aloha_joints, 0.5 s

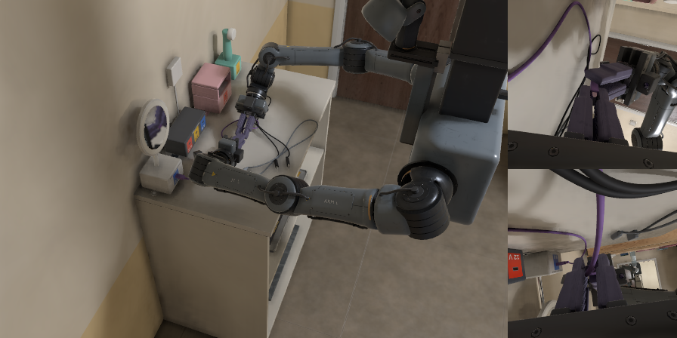R joints 66 34 -66 52 -69 38 17, 619 -159 61, 4 88 -48, -100 4 0, 16. L joints 66 -3 -52 21 -67 30 -83, 614 -127 65, -4 -96 -26, -1 -26 97, 8. Torso joints 465. Base. Camera 103 1122 1345, 24 -65 -73, -94 -34 -1
[1.144, -0.058, -0.900, 0.371, -1.177, 0.532, -1.455, 0.09, 1.157, 0.602, -1.144, 0.909, -1.205, 0.664, 0.305, 0.17, 0.465, 0.000, 0.000, 0.000]

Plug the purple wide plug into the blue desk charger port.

[1.106, -0.002, -0.823, 0.464, -1.212, 0.457, -1.449, 0.24, 1.155, 0.600, -1.144, 0.909, -1.204, 0.664, 0.305, 0.00, 0.466, 0.000, 0.000, 0.000]
